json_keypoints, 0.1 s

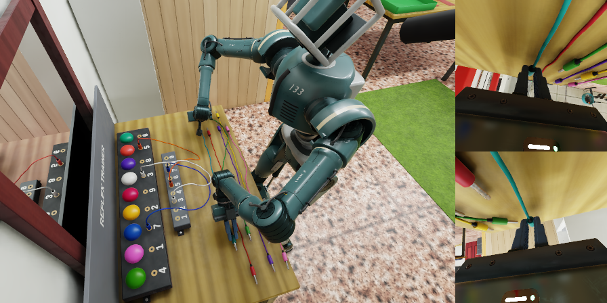R 357 -372 33, -1 -69 -72, 100 -3 1, 11. L 371 271 34, 2 69 -72, -100 1 -1, 12. Base. Camera 511 611 930, -20 -61 -76, -96 29 2
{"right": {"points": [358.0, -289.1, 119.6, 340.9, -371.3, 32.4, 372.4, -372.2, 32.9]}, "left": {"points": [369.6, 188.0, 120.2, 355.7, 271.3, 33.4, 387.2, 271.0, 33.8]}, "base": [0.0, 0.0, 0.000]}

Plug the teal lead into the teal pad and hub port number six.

{"right": {"points": [364.7, -295.9, 160.5, 353.5, -370.9, 66.9, 373.7, -372.1, 67.6]}, "left": {"points": [376.0, 185.8, 162.2, 367.5, 262.3, 69.6, 387.4, 263.2, 70.7]}, "base": [-0.2, 0.1, 0.000]}
